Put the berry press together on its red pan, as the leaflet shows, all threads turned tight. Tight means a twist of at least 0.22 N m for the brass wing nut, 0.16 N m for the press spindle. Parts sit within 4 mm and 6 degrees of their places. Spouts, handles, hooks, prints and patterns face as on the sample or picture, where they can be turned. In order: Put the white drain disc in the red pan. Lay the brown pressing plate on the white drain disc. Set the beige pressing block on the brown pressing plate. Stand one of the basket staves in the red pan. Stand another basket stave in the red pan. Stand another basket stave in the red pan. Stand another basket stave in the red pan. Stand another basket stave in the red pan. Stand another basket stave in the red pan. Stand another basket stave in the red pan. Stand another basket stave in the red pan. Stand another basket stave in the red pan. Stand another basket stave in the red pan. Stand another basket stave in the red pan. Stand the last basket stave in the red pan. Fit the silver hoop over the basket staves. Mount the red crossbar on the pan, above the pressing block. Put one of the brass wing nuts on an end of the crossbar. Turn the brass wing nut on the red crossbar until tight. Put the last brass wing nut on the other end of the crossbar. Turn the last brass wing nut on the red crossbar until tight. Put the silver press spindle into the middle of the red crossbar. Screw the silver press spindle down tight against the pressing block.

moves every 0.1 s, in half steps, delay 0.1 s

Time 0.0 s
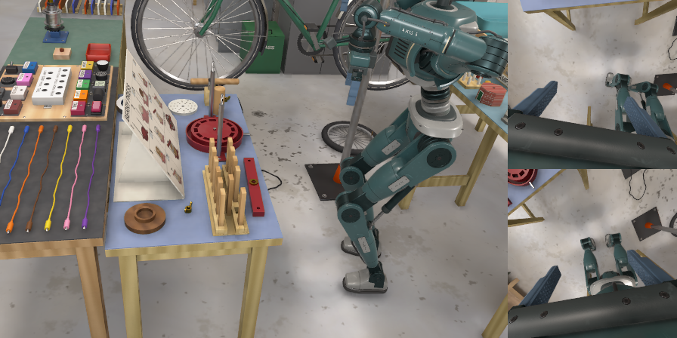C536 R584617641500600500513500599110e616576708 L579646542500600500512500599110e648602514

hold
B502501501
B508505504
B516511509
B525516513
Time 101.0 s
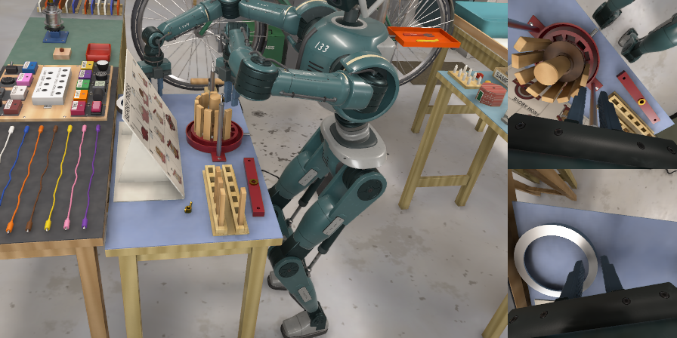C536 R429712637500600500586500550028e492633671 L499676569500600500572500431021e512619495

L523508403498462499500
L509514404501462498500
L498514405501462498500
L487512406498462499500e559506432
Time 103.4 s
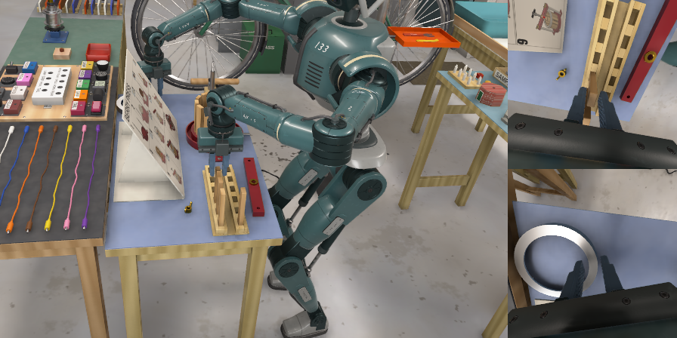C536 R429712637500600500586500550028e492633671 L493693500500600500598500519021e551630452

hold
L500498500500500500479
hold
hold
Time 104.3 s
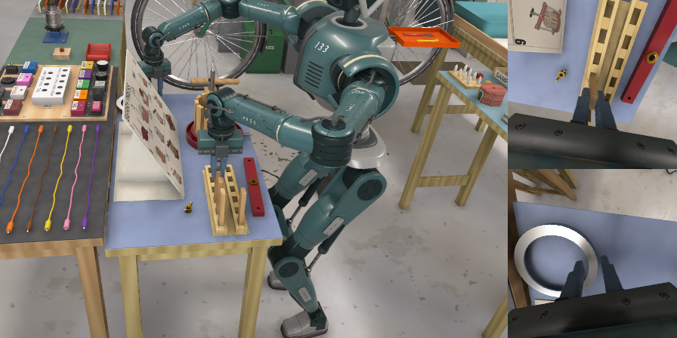C536 R429712637500600500586500550028e492633671 L493693500500600500598500519011e551631452

L504428508
L513420519500502500500
L533438545500508500500e495470506
L554468570500514500500e487478510
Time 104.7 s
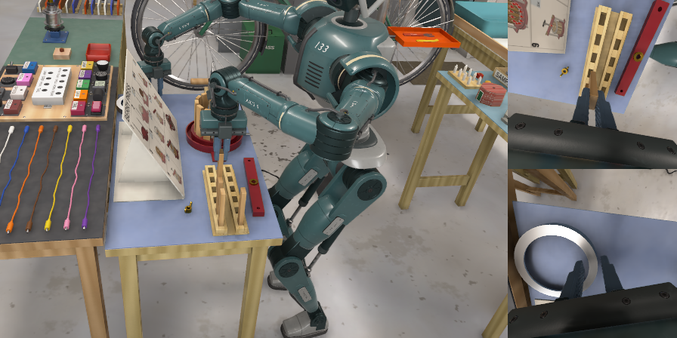C536 R429712637500600500586500550028e492633671 L495678502500600500598500518011e551627453

L563490584500518497500e480482512
L566498586501518498500
L567500589501516498500
L567500589501516498500
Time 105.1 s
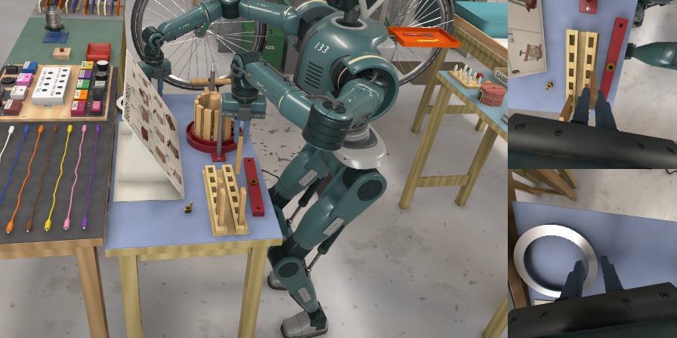C536 R429712637500600500586500550028e492633671 L508676520500600500600500506011e547622455

L567500589501518498500
L565500588500518500500
L565500588500518500500
L562500588501516498500e429474576
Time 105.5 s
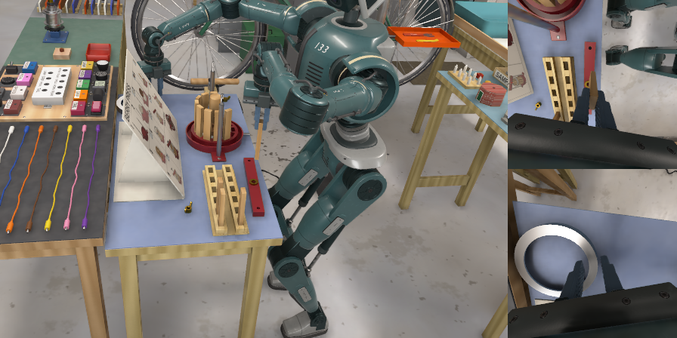C536 R429712637500600500586500550028e492633671 L522676539500600499600500493011e536619463

L541500591501516498500e428474591
L512500595501518498500e430482600
L469500588503516500500e446498588
L435500579503514500500e460502573
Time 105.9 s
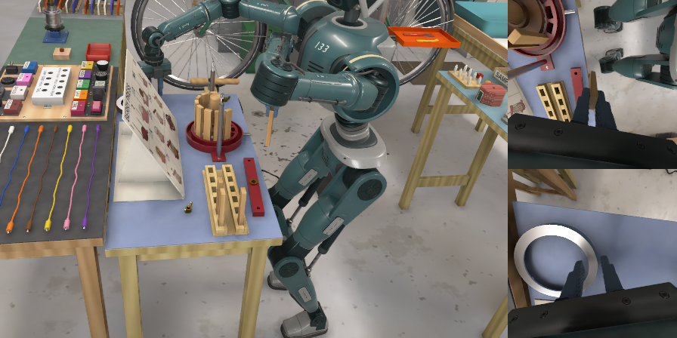C536 R429712637500600500586500550028e492633671 L528676558501600499598499481011e520614482

L419500573502512501500e466506566
L417500569502510501500
L420500566502510501500
L427502559500510500500
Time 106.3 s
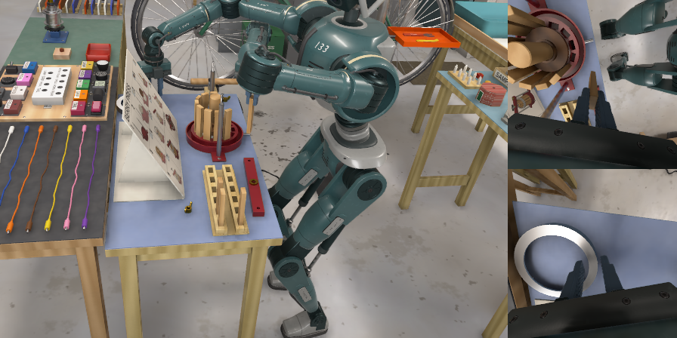C536 R429712637500600500586500550028e492633671 L514676571501600500596499474011e513615497

L446504543499508502500
L463506529
L479504513502502501500
L486502507
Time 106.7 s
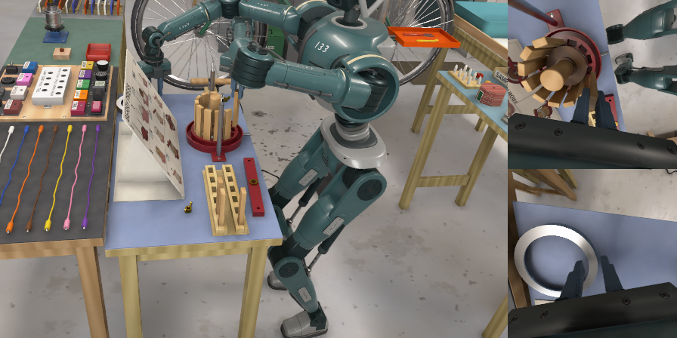C536 R429712637500600500586500550028e492633671 L502677581501600500595499468011e509618507

hold
hold
hold
L498514499
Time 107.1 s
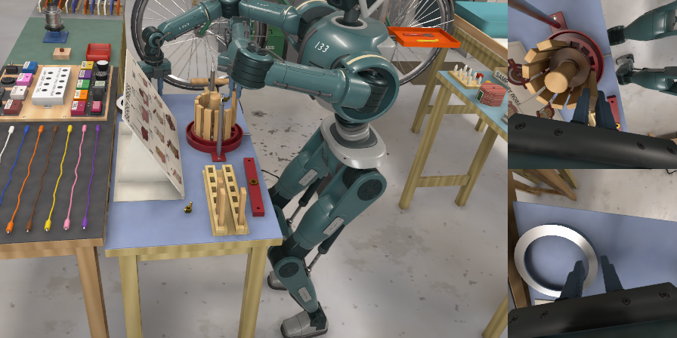C536 R429712637500600500586500550028e492633671 L501677582501600500595499468011e509618508

L498528499499502502500
L501536498
L502536501
L500532500
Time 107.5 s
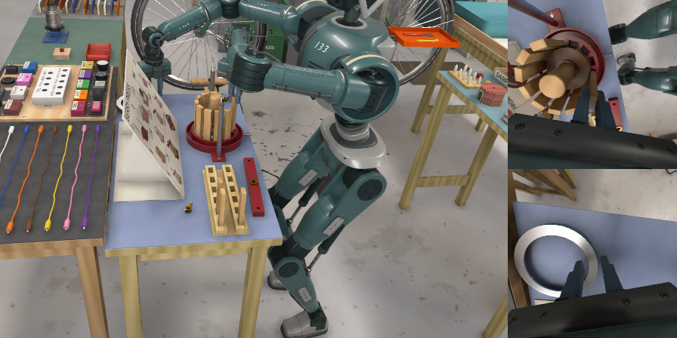C536 R429712637500600500586500550028e492633671 L501683582500600500594500467011e508621508

L500528500
L501524498e499508502
L500524500e499506502
L500520500e499506502
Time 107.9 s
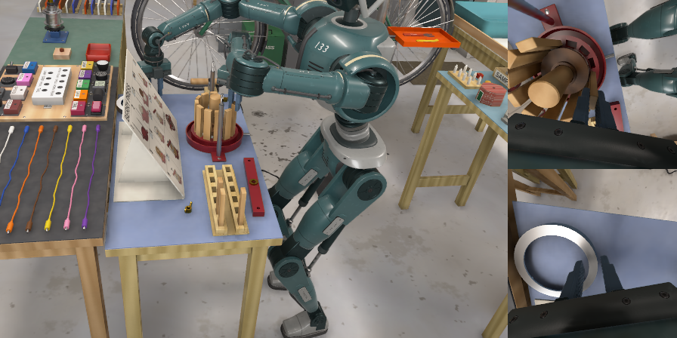C536 R429712637500600500586500550028e492633671 L501689582500600500594500467011e508624508

L500516500
hold
L500504500
hold
hold
L500500500
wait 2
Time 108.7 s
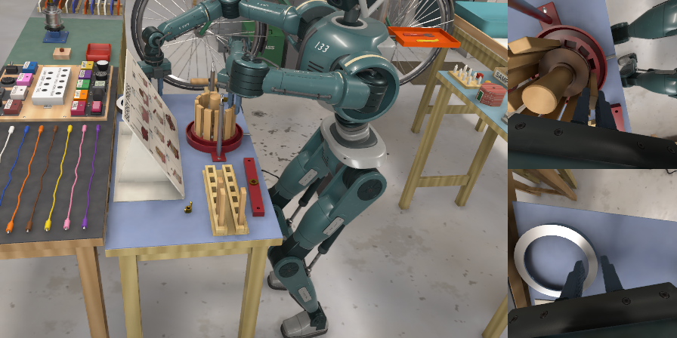C536 R429712637500600500586500550028e492633671 L501691582500600500594500467011e508625509

hold
L500500500500500500510
hold
hold
hold
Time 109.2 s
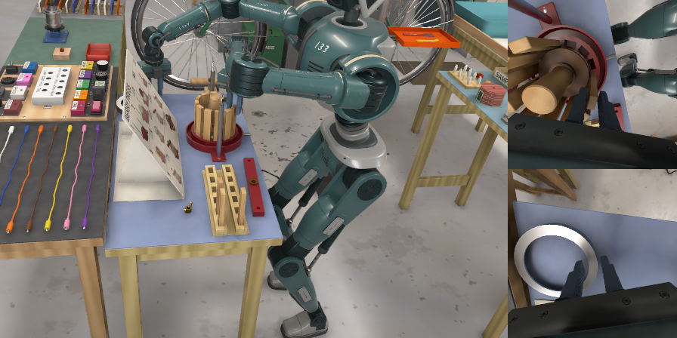C536 R429712637500600500586500550028e492633671 L501691582500600499594500467021e508625509

L500492500
L501474498
L502452491500498500500
L506434477500496500500
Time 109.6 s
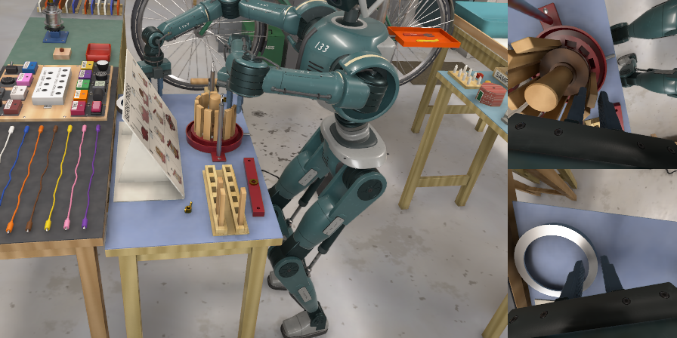C536 R429712637500600500586500550028e492633671 L501690582500600500594500467021e508624508

L513430459500494500500
L522448430500490500500
L527474411500486500500e536482410
L524496398500484500500e544492399
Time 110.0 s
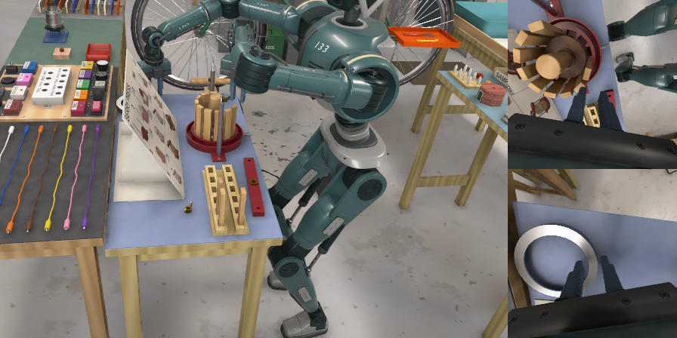C536 R429712637500600500586500550028e492633671 L504676573500600500596500471021e511617499

L517508395500482500500e552504400
L506512393498482499500e556514404
L497512394498482499500e562516409
L491512394498484499500e569516414
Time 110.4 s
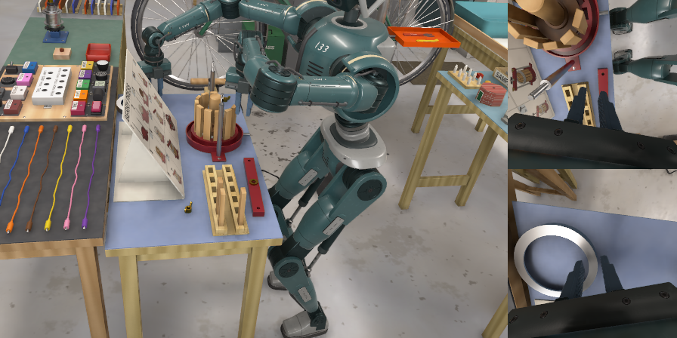C536 R429712637500600500586500550028e492633671 L507676552499600500599501484021e522618478

L486512395498484499500e571518424
L480512395500484500500e573518433
L476512394500482500500
L476512397498482499500
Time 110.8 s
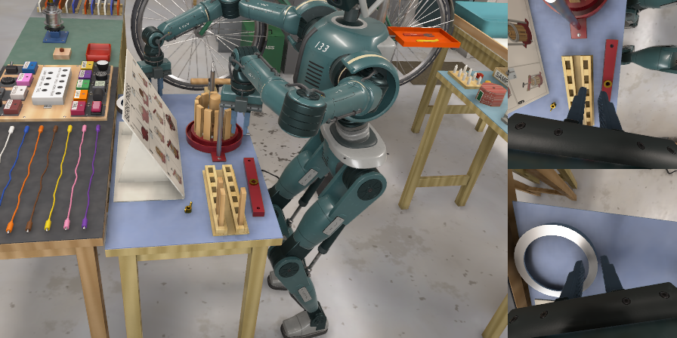C536 R429712637500600500586500550028e492633671 L505679529500600500600500496021e537621462

L475512396498482499500
L473512397499484502500
L475512399499484502500
L477514406498484499500
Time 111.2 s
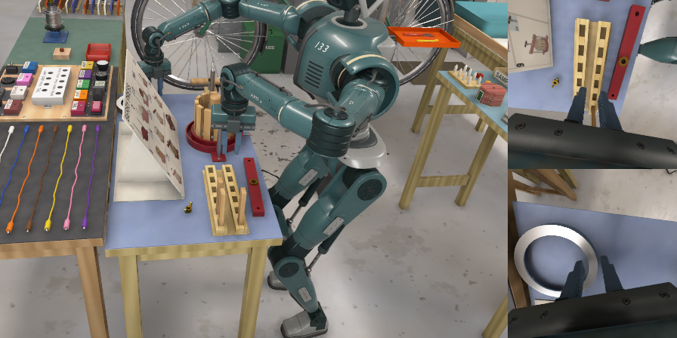C536 R429712637500600500586500550028e492633671 L500681507500600501600500508021e551626453

L480514421498486499500
L486514442499490502500e522502492
L492512462
L496506483500498500500
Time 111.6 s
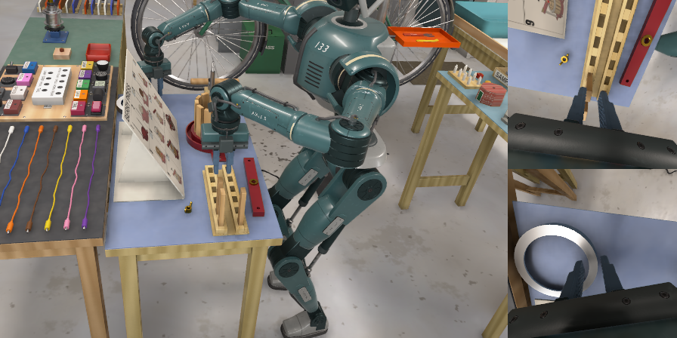C536 R429712637500600500586500550028e492633671 L496684491500600500598500518021e558628450

L498504496
hold
hold
L500518500
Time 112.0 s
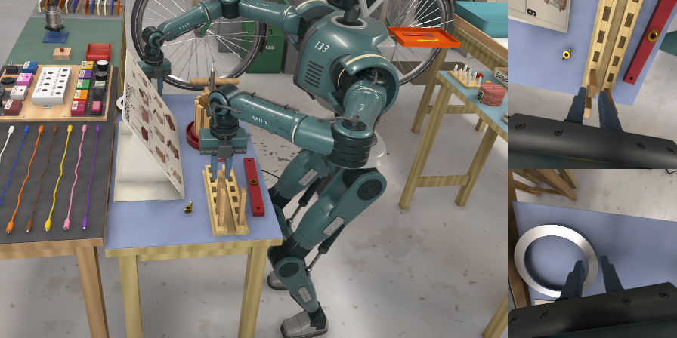C536 R429712637500600500586500550028e492633671 L495685488501600500598499519021e559628449

L499536502499500502500
L500542500
L500532500
L502518501
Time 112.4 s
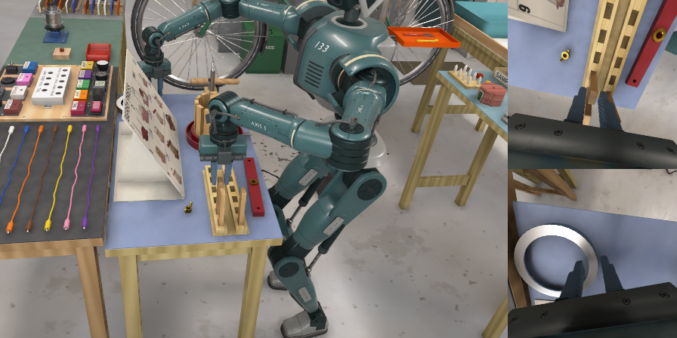C536 R429712637500600500586500550028e492633671 L495691488500600500598500519021e559630449

hold
L500500500
L500500500500500500479
hold
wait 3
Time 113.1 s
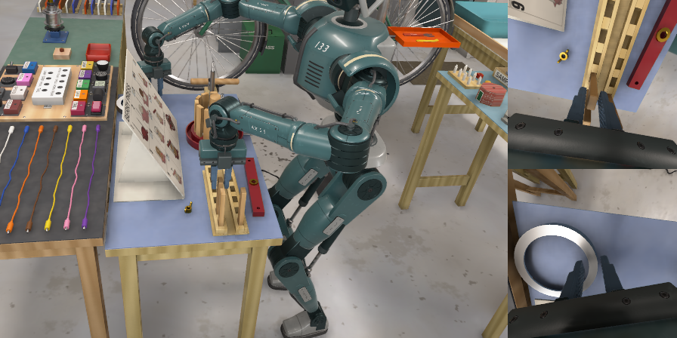C536 R429712637500600500586500550028e492633671 L495693488500600500598500519021e559631449

hold
hold
hold
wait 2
L500478500
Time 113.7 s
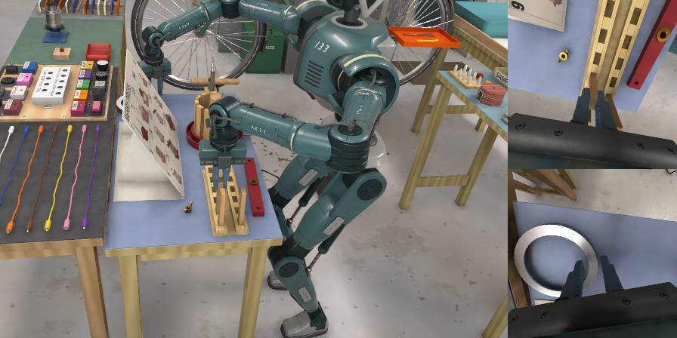C536 R429712637500600500586500550028e492633671 L495693488500600500598500519011e559631449

L500452500
L500426500
L500410503
L500400516e491460508
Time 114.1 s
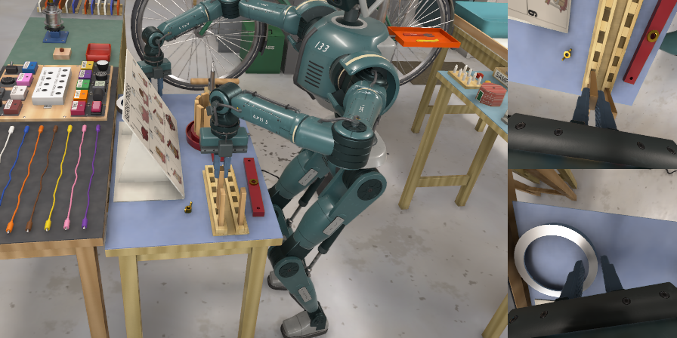C536 R429712637500600500586500550028e492633671 L496682488500600500598501519011e559629449

L500402534
L503418562
L506440583
L508458597
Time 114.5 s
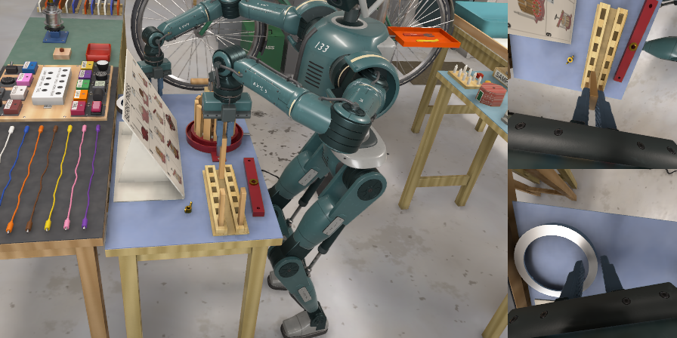C536 R429712637500600500586500550028e492633671 L496663498500600500598500519011e555621452

L507470604e443466538
L507476607e440466544
L507478607e439464551
L506476609
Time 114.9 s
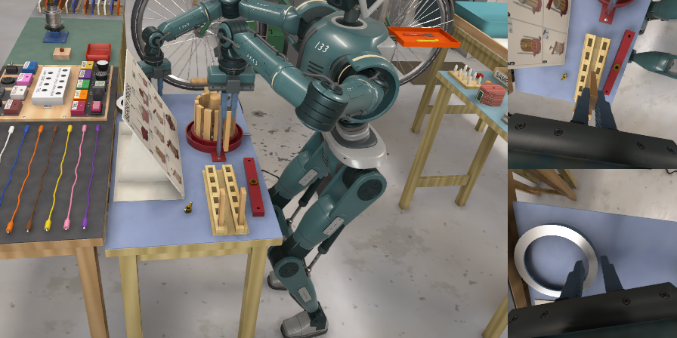C536 R429712637500600500586500550028e492633671 L497658517500600499598500519011e543614459

L506476609
L507476607
L507476607e449464577
L507476607e454462584
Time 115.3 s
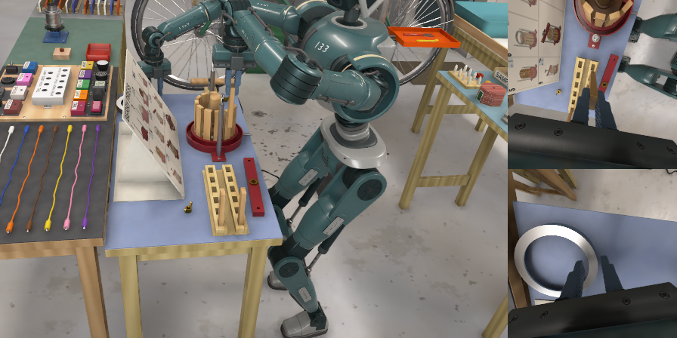C536 R429712637500600500586500550028e492633671 L499652542500600499598500519011e530607473

L507476607e460466586
L507476607e462472590
L506476606e469474594
L507480607e475476596
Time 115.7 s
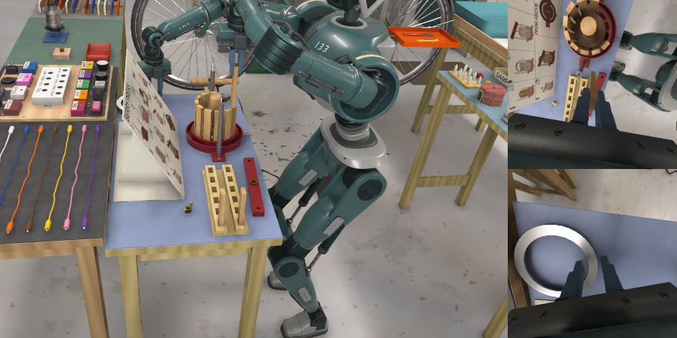C536 R429712637500600500586500550028e492633671 L500647565500600499598500519011e521600491

L509488606e479484597
L508518594e481498586
L506554578
L501586545
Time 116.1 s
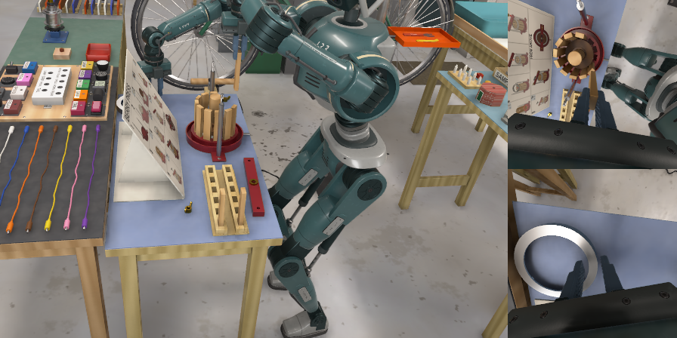C536 R430712637500600500586500550028e492633671 L501647586500600499598500519011e516596511

L500600518
L500602503e481542505
L500592500e485536503
L498570499e489528501
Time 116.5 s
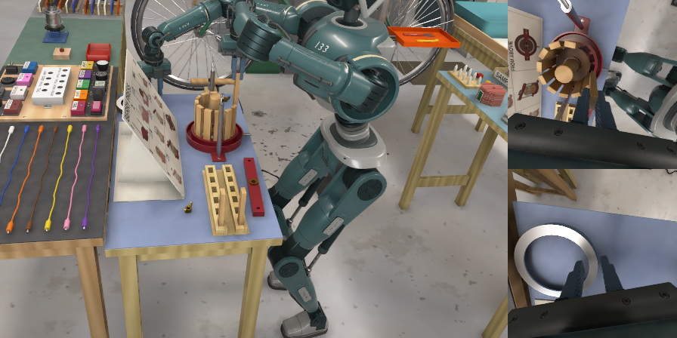C536 R429712637500600500586500550028e492633671 L501668590500600499598500519011e512604517

L500546497
L500526500
L500512500
L500504500
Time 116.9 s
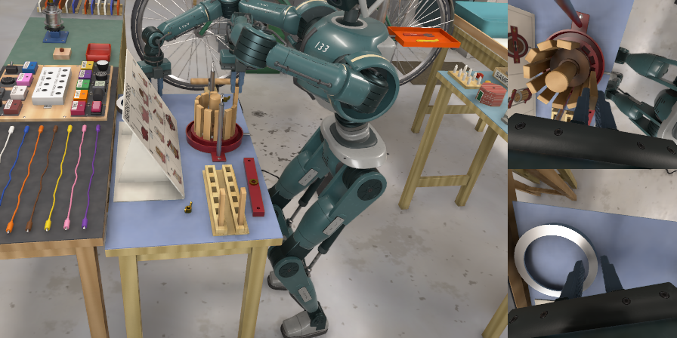C536 R429712637500600500586500550028e492633671 L501677590500600500598500519011e510609517

hold
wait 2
L500512500
L500526500
L500534500
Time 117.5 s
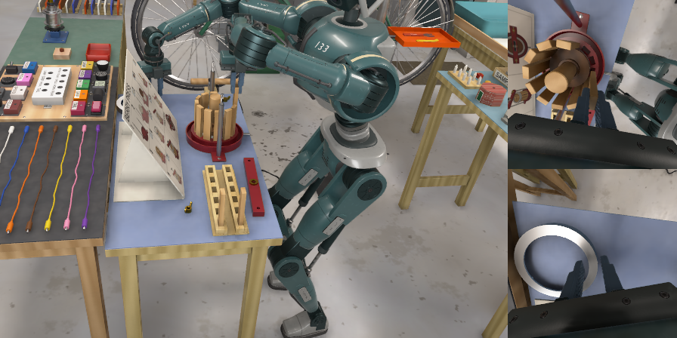C536 R429712637500600500586500550028e492633671 L501678590500600500598501519011e510610517

L501536498
L501532498
L500528500
L500526500
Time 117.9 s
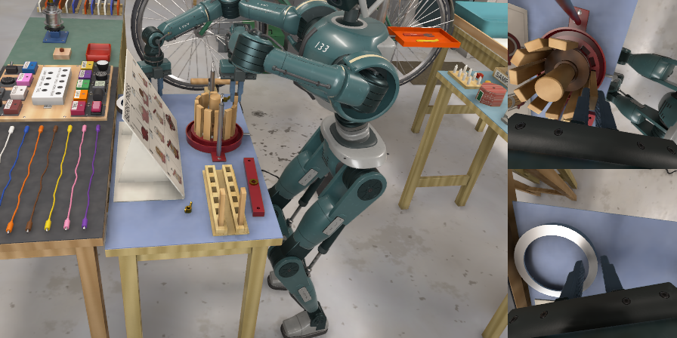C536 R429712637500600500586500550028e492633671 L501684590500600499598501519011e509614518

L500524500
L500520500
L500516500e499502504
hold
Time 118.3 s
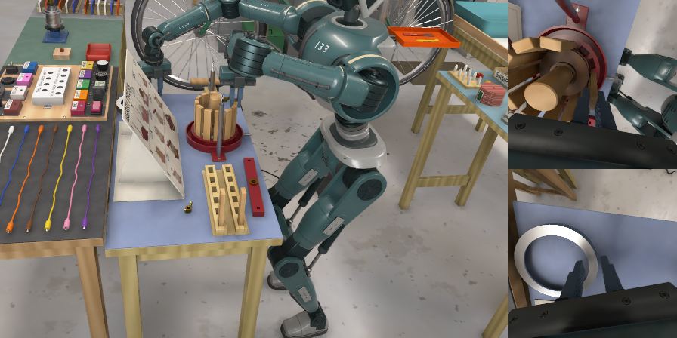C536 R429712637500600500586500550028e492633671 L501690590500600499598500519011e508616518

hold
hold
L499502502500500500510
hold
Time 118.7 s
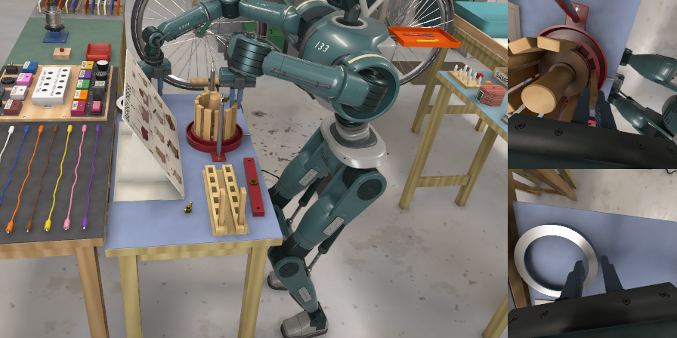C536 R429712637500600500586500550028e492633671 L501691590500600499598501519011e508616519

hold
hold
L501488498
L501466498
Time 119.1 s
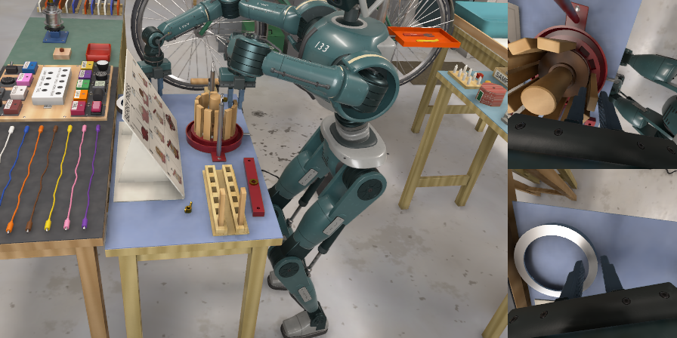C536 R429712637500600500586500550028e492633671 L501691590500600499598501519021e508616519

L500442490
L502426473
L502430447e520460444
L505454419e525472417
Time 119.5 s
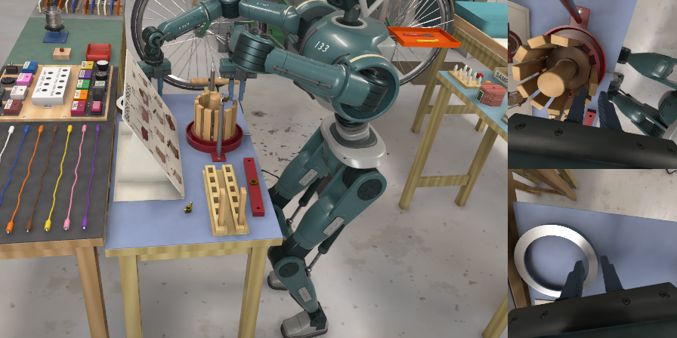C536 R429712637500600500586500550028e492633671 L501681588499600500598501519021e509611515

L508482400e529488402
L508500390e533500397
L507508389e540508395
L508510390e547512399
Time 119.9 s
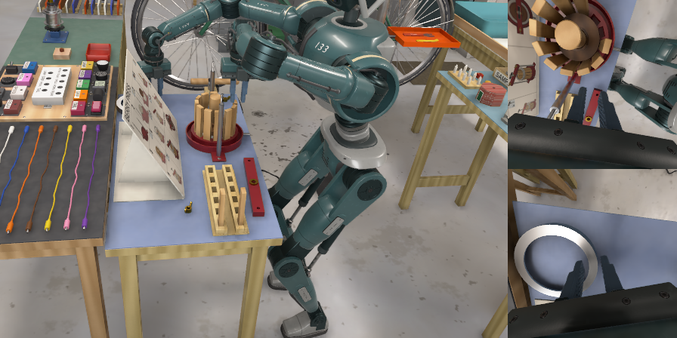C536 R429712637500600500586500550028e492633671 L503675568499600500598501519021e516608495

L508512390e555516402
L508510390e563518405
L508510390e570520412
L508510390e577524416
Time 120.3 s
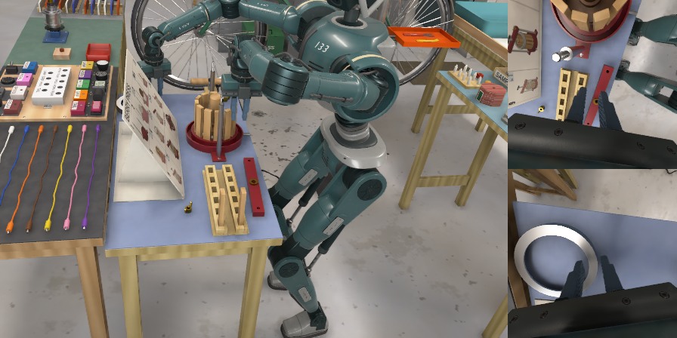C536 R429712637500600500586500550028e492633671 L505677545499600500598501519021e527611474

L507510389e584524424
L507510391e587524432
L507510391e588528441
L508510393e589530449
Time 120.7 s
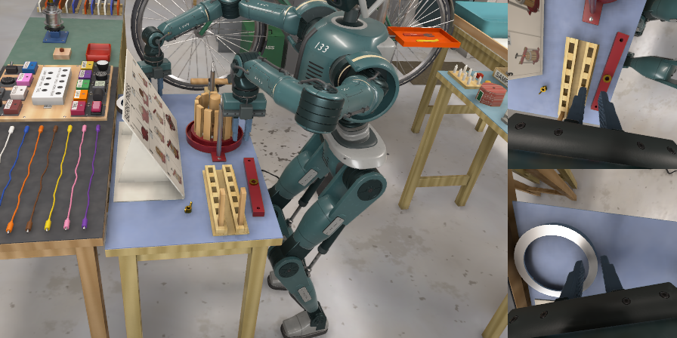C536 R429712637500600500586500550028e492633671 L507679522500600500598500519021e545616458

L508510390e590532457
L507510391e586528468
L506510393
L506510401
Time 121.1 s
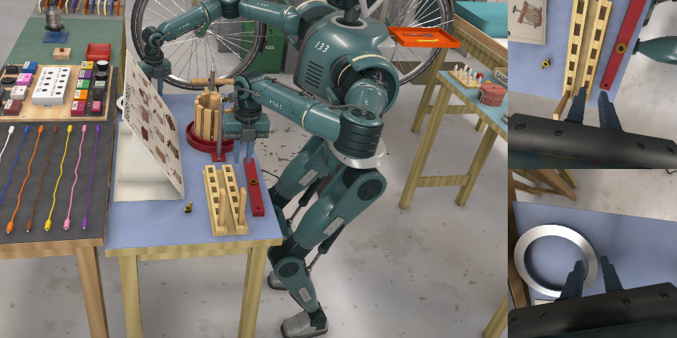C536 R429712637500600500586500550028e492633671 L509681499500600500598500519021e564623448

L507512420
L506516440
L502514466
L500506484
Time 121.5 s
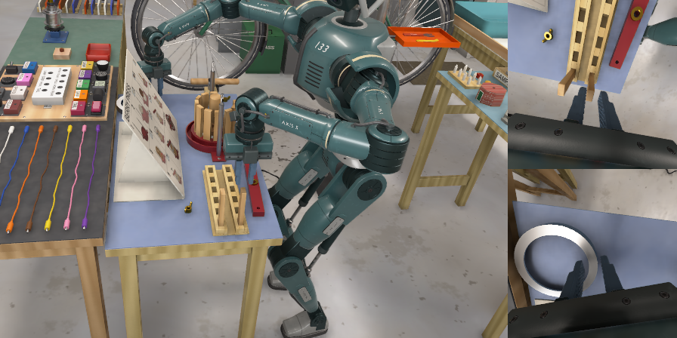C536 R429712637500600500586500550028e492633671 L510684481500600500598500519021e576628446

L500502497
hold
hold
hold
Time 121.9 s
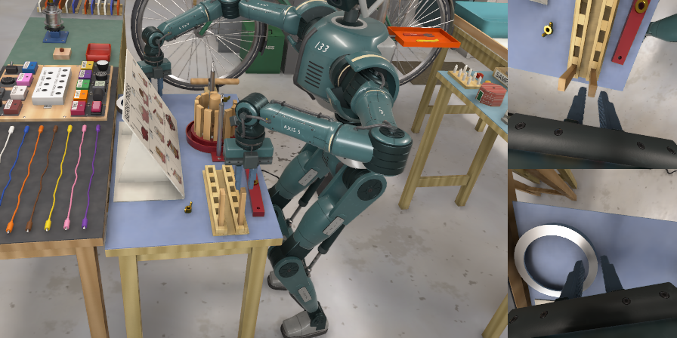C536 R429712637500600500586500550028e492633671 L510685479500600500598500519021e577628446

L499518502
L499536502501498498500
L500542500
L500532500
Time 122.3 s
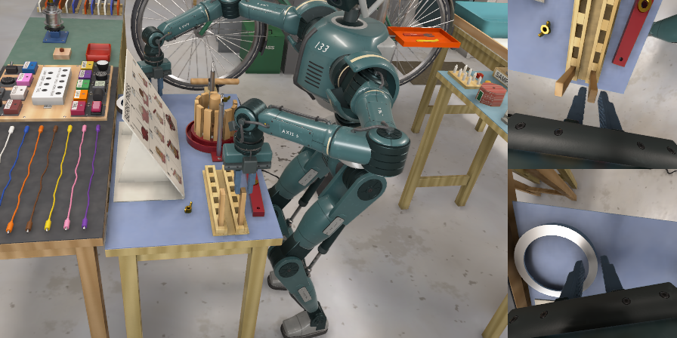C536 R429712637500600500586500550028e492633671 L510690480500600500598499520021e576629446

L500518500
hold
hold
L500500500500500500479
hold
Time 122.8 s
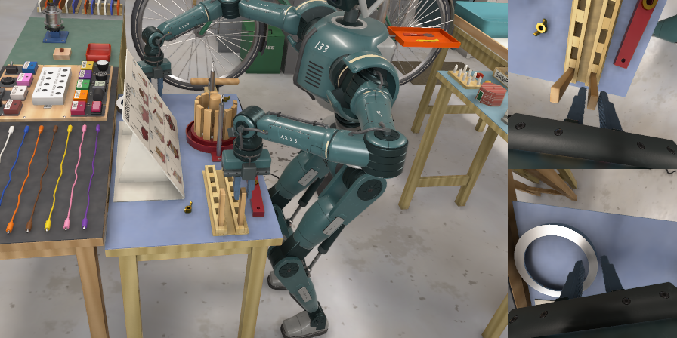C536 R429712637500600500586500550028e492633671 L510693479500600500598499520021e576630446

hold
hold
hold
hold
L500476500
